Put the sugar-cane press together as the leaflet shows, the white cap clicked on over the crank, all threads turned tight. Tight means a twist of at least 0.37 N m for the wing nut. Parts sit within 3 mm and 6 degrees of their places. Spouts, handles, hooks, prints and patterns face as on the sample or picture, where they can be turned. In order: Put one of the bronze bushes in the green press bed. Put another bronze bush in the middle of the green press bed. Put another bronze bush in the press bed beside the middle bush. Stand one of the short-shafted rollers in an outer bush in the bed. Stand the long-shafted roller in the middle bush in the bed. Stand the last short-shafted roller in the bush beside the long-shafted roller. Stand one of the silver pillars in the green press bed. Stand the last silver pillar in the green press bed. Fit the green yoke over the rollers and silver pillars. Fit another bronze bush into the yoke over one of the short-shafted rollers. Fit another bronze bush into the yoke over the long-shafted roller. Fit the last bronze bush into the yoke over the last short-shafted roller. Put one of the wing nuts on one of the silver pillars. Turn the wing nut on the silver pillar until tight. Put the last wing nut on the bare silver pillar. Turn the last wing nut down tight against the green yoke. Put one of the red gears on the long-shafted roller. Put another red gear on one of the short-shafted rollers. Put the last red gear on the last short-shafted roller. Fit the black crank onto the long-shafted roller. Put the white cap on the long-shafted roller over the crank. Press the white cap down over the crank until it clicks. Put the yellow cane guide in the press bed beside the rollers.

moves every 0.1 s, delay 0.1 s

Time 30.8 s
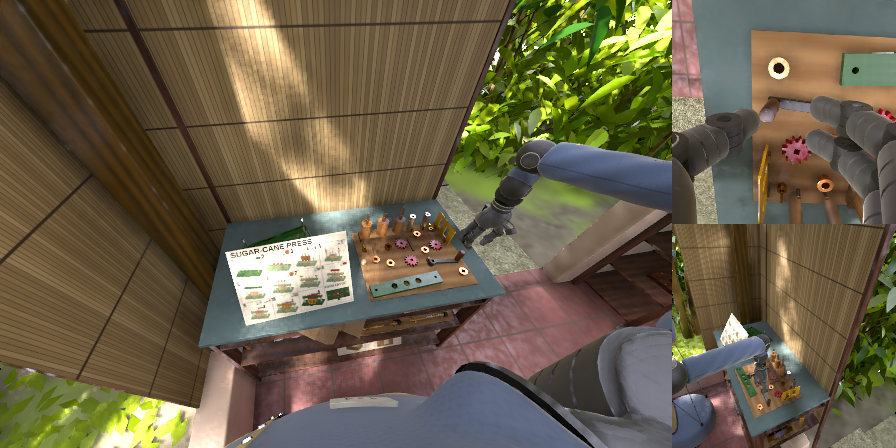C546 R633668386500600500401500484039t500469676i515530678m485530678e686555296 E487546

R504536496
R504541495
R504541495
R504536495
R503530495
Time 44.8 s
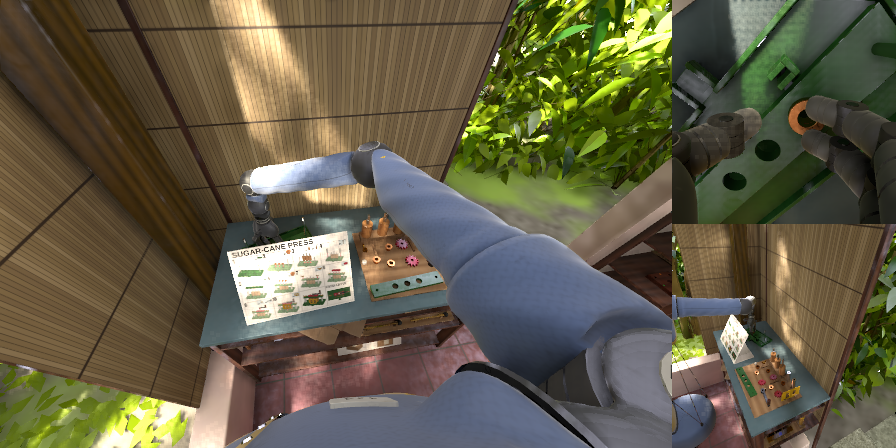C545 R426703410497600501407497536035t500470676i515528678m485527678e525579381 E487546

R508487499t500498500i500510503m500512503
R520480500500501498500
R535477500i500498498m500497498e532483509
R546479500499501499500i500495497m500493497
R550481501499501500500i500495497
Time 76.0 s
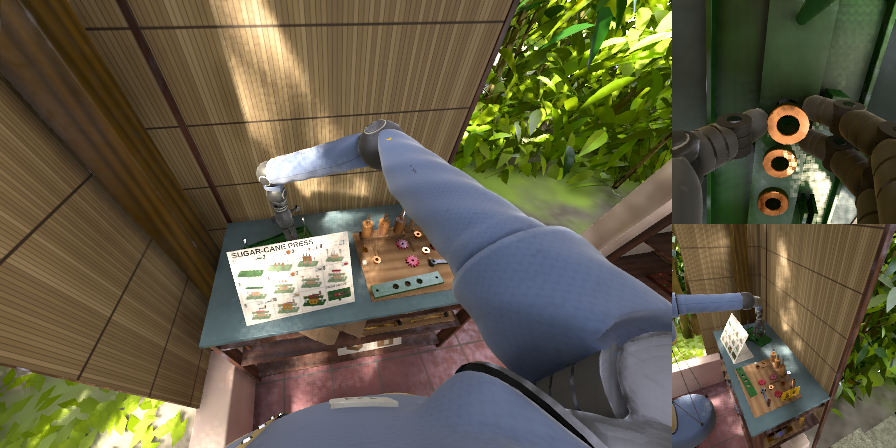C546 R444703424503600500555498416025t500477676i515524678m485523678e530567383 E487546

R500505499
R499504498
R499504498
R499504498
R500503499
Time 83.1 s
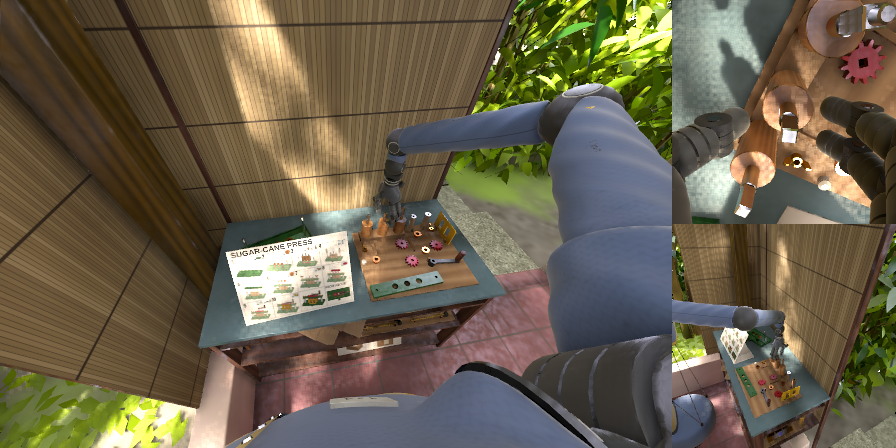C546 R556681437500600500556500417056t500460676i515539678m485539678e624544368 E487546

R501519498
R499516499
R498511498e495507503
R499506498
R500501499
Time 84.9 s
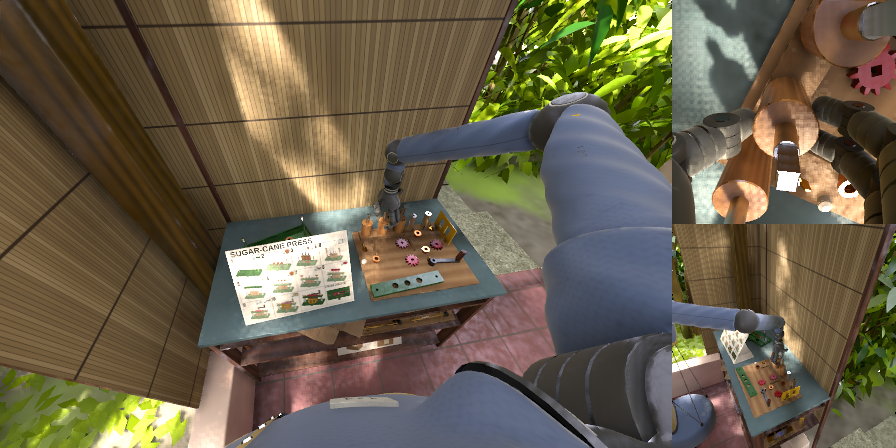C546 R556690437500600500558500419041t500468676i515532678m485531678e622548369 E487546

Rm500489498
Ri500488497
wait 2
R499494498
R499490498
R499484499
R499480499
R499476499
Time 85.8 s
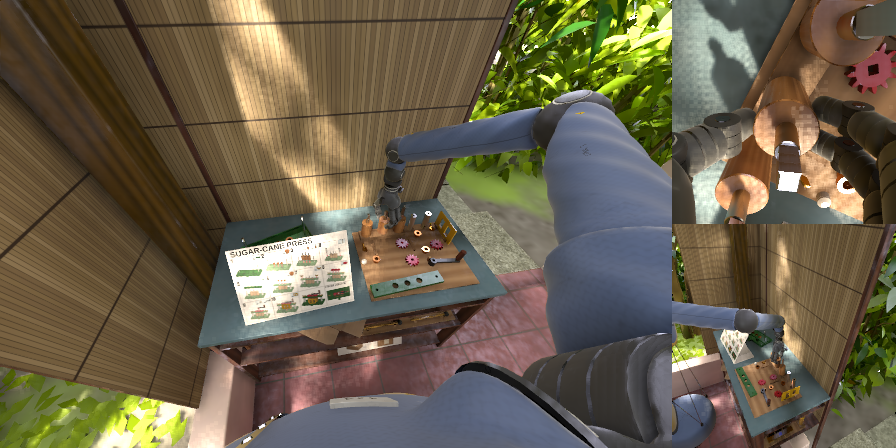C546 R556687437500600500558500419041t500468676i515531678m485531678e623546368 E487546

R499474499
R498469499500499500500
R499463498
R499453499500499500500e501478497
R499447498500499499500e501474496
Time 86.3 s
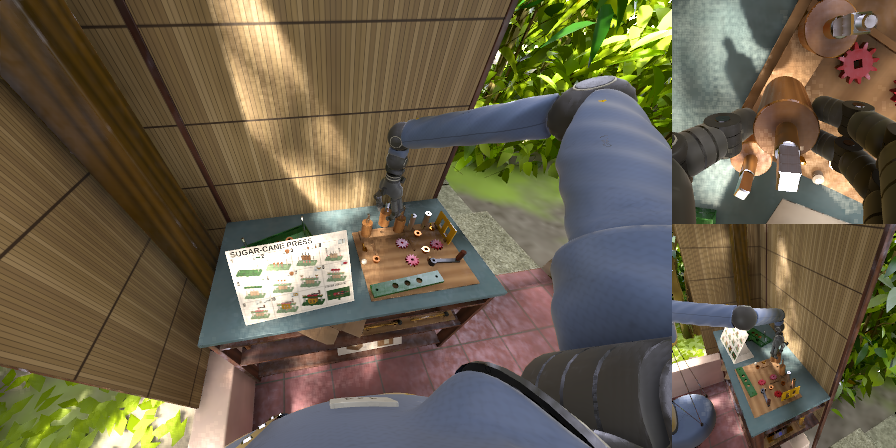C546 R556672437500600500559500419041t500468676i515531678m485531678e626539366 E487546

R493444498500498499500e498474497
R486447496499498500500e494476499
R472457494499498500500
R459470492500498500500
R450487490500498500500
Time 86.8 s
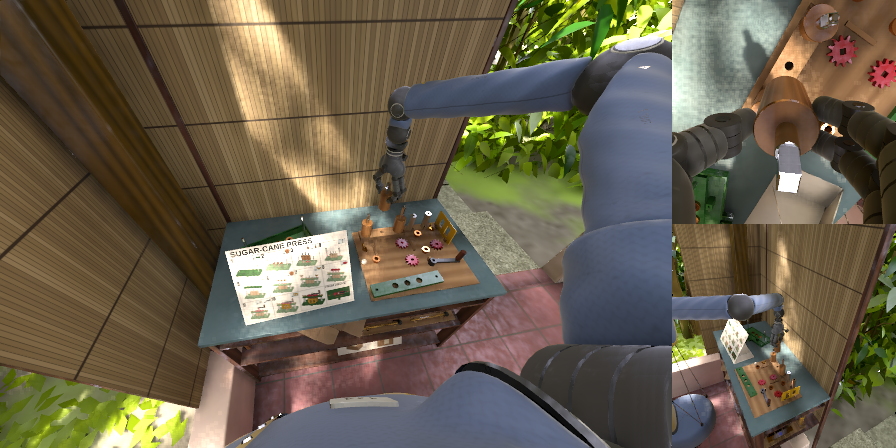C546 R550646436500600500561500421041t500468676i515532678m485531678e625525364 E487546

R447501489499498499500
R447510489499498499500e464506519
R447512489500498500500e463507518
R448512488e465509516
R448511488500499501500e462511516
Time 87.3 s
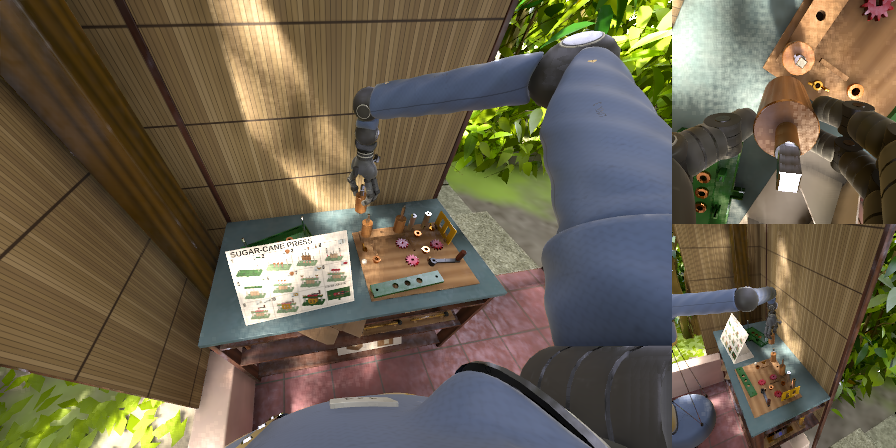C546 R520649430501600500564499423041t500468676i515532678m485531678e604526374 E487546

R448512489500498501500e461511515
R448512489e460512514
R448512489501499500500e459514513
R448512489501498500500e459512511
R448512489e456513510
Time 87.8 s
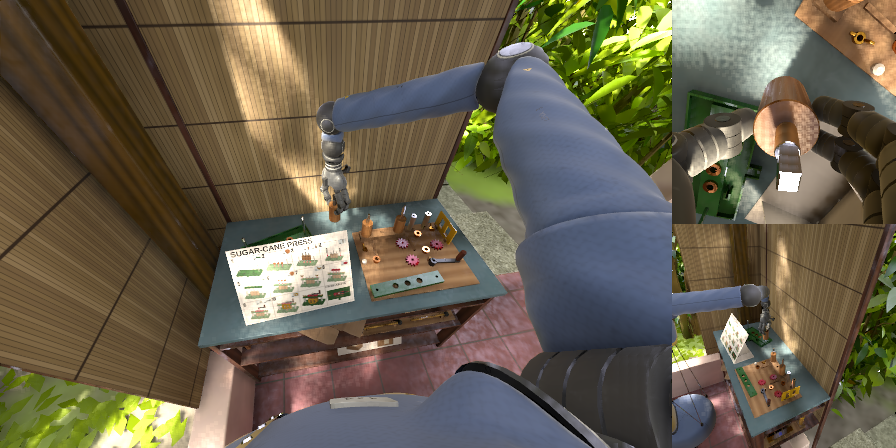C546 R495656425501600500566499425041t500468676i515532678m485531678e586531381 E487546

R449512488500498501500e457512508
R448512488500497501500
R448511489
R448512489501498500500
R449512489501497500500
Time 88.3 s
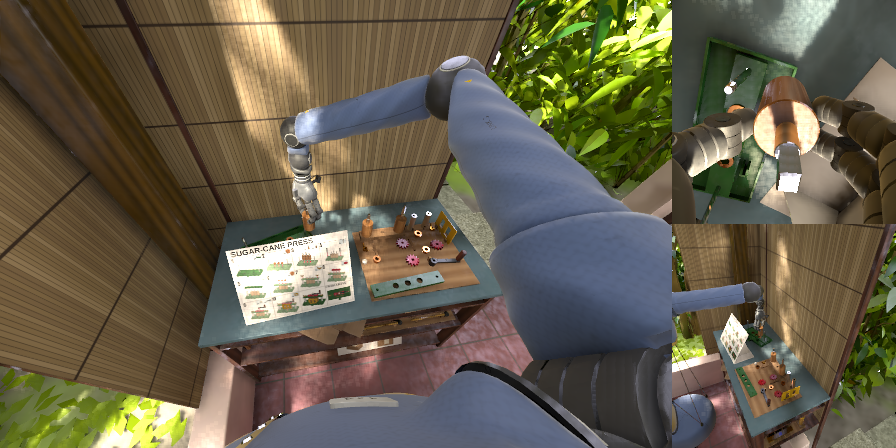C546 R467664420500600499569499428041t500468676i515532678m485531678e562537385 E487546

R449512488
R449512489501498500500
R450512489501498501500
R452512489500498501500e454514494
R457511490e457511493
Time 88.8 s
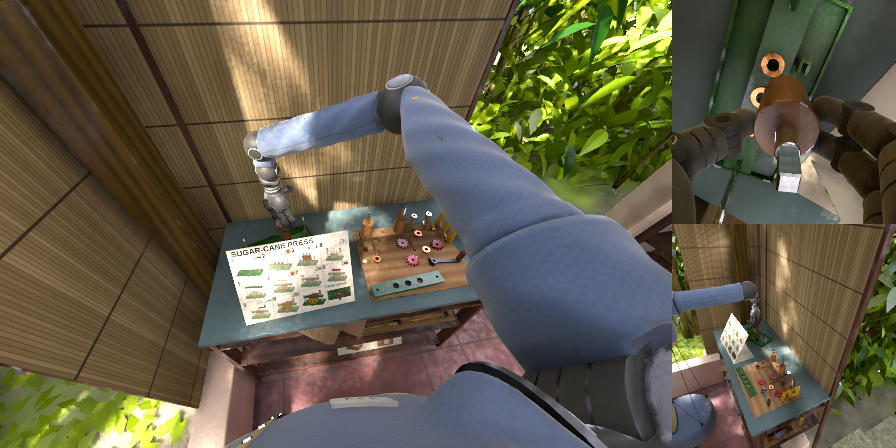C546 R440672414500600500572500431041t500468676i515531678m485531678e536545384 E487546

R463509492501499500500e462511493
R475508494501498500500
R483506495
R489504497
R492502498
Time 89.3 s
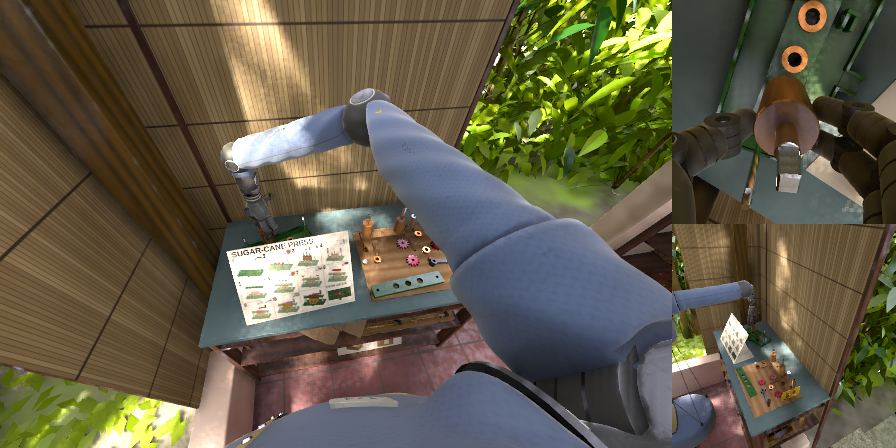C546 R423679411500600500574499433041t500468676i515532678m485531678e520550381 E487546

R495500498
R496499497500499500500
R497499498
hold
R499498498
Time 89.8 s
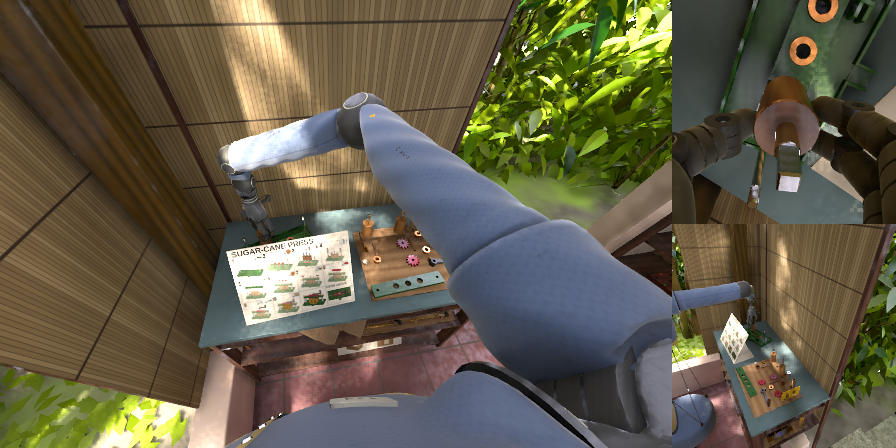C546 R420680411500600500574500433041t500468676i515532678m485531678e516551380 E487546

hold
hold
hold
R500500499
R502503499
R502504499500501501500
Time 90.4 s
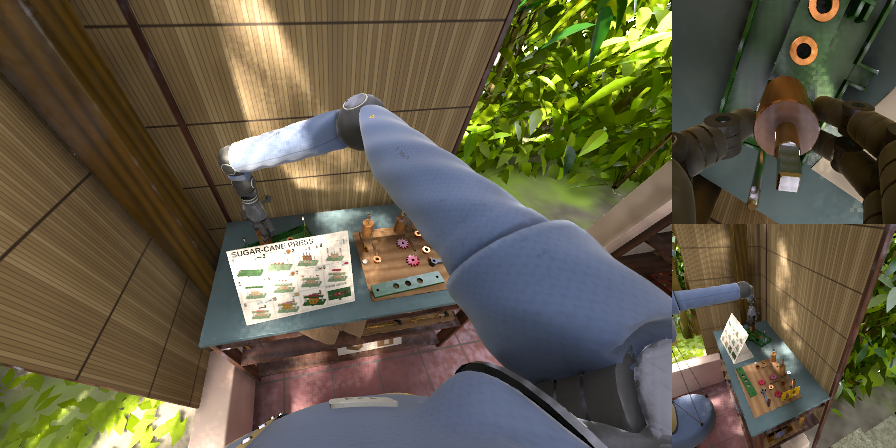C546 R421682411500600500574500433041t500468676i515532678m485531678e517552380 E487546

R500504499
R499503498500500500500
R499504498
R499506499
R500509499
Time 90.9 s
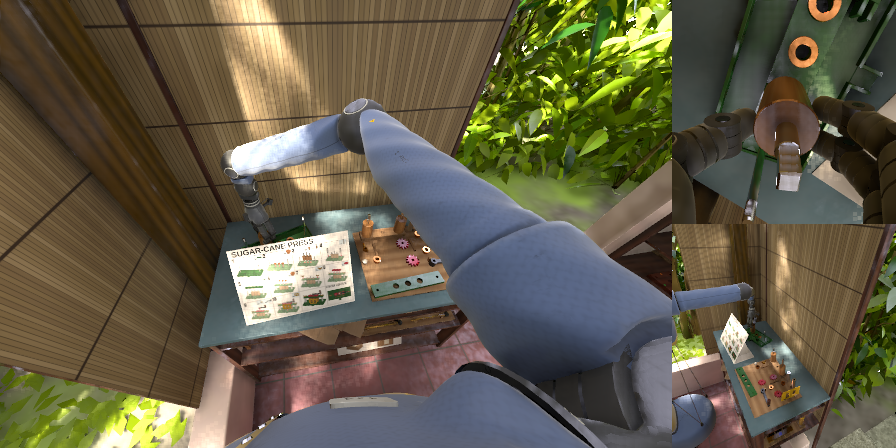C546 R421685411500600499574500433041t500468676i515532678m485531678e517554380 E487546

R500508498
R499505498
hold
hold
hold
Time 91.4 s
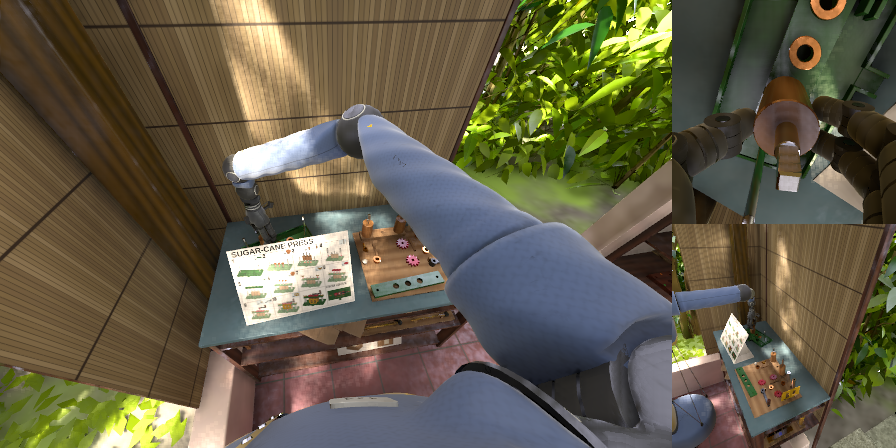C546 R421689411500600499574500433041t500468676i515532678m485531678e516557380 E487546

R500500499t500507499i500494499m500494499
Rt500501500i500499500m500499500
Rt500499500i500502500m500502500
Rt500498500i500503500m500503500
Rt500497500i500504500m500504500
Rt500495500i500505500m500506500
hold
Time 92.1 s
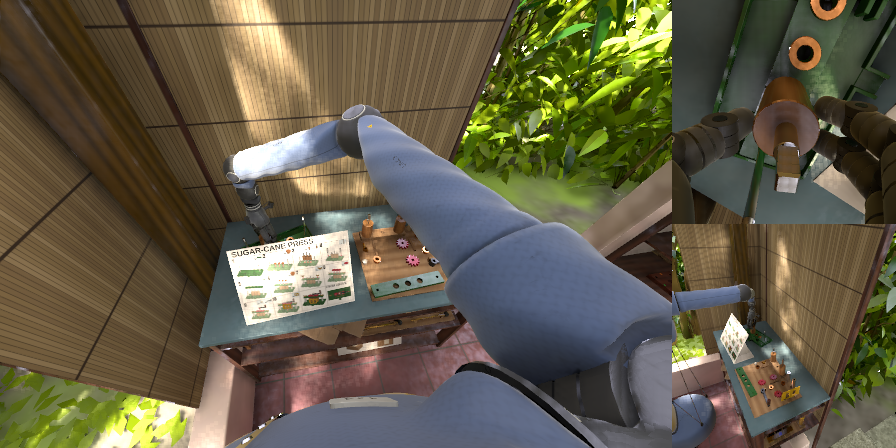C546 R421689411500600499574500433047t500465677i515535678m485534678e516557380 E487546

Ri500502500m500503500
hold
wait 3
R499495498
R499489498
R500480499
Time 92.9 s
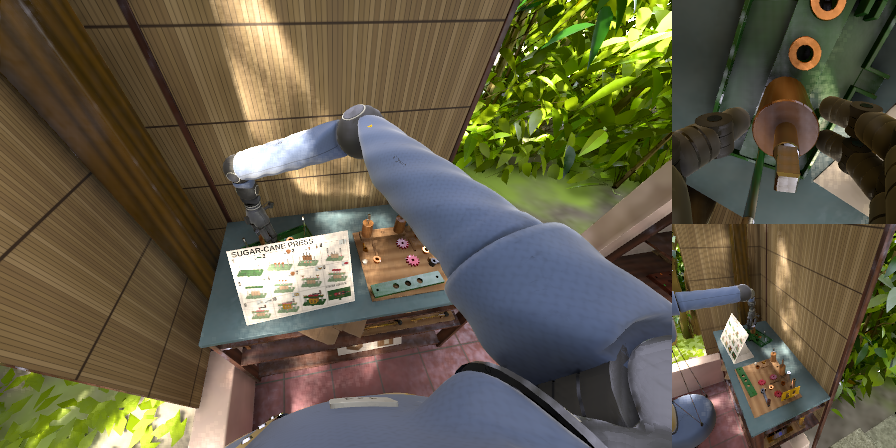C546 R421688411500600499574500433055t500461677i515538678m485538678e516557380 E487546

R500474499
R499469499
R500467499i500501500
R508470500
R519474503
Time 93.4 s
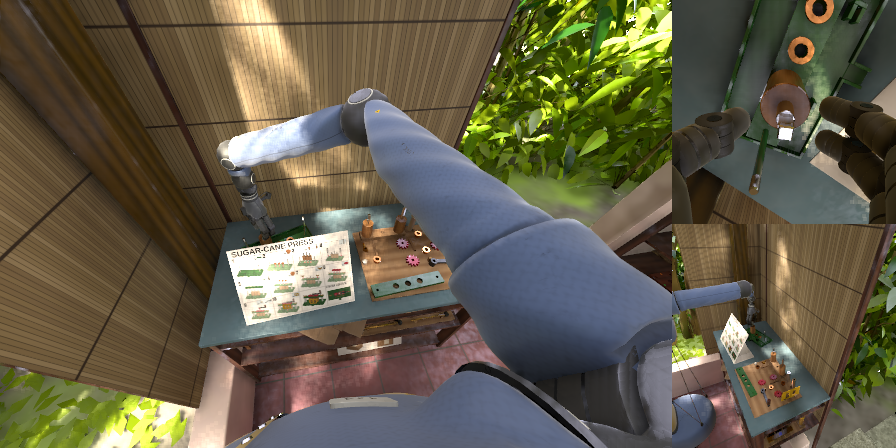C546 R421675411499600500574500433055t500461677i515538678m485538678e519548381 E487546

R534481505
R545487508e540487507
R551491509499501500500
R553493509
R552493509
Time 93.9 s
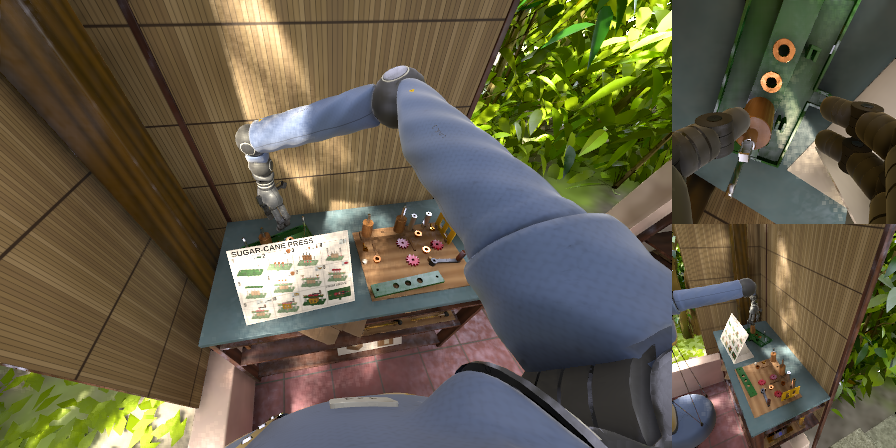C546 R440665415499600500574500432056t500460677i515539678m485538678e538539384 E487546

R552494509
R552495508500500499500
R553495508500501499500
R553494509e541495497
R553494510e541493495
